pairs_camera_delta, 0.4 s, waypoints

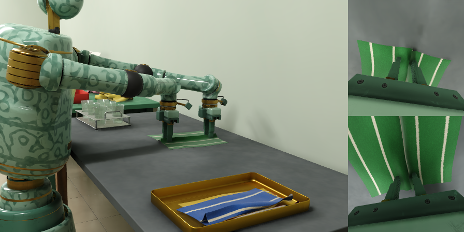R -27 90 1511, -4 98 19, 43 19 -88, 30. L 148 78 1591, -2 98 20, 44 19 -88, 27. Base. Camera 400, 3 -98 -20

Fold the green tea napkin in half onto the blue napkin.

R: position x=+0 y=+4 z=+0 rotation rx=-0.2 ry=-0.1 rz=+0.3 grip=-7 | L: position x=+0 y=+5 z=+2 rotation rx=-0.2 ry=-0.1 rz=+0.1 grip=-6
